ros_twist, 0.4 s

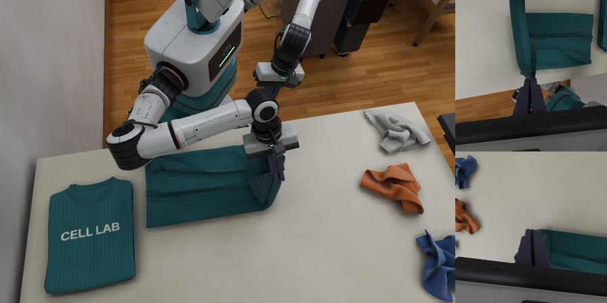R 478 -284 1048, 34 -11 -93, -76 -61 -21, 4. L 337 -105 1052, -15 -22 -96, -72 -65 26, 3. Base. Camera 538 -649 1871, -24 39 -89, 87 50 -2

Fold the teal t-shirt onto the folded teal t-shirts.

right_twist: {linear: {x: -0.106, y: -0.085, z: 0.033}, angular: {x: 0.11, y: -0.15, z: 0.00}}
right_gripper: {position: 0.000}
left_twist: {linear: {x: -0.105, y: -0.083, z: 0.033}, angular: {x: -0.04, y: 0.01, z: -0.07}}
left_gripper: {position: 0.000}
cmd_vel: {linear: {x: 0.000, y: 0.000}, angular: {z: 0.000}}
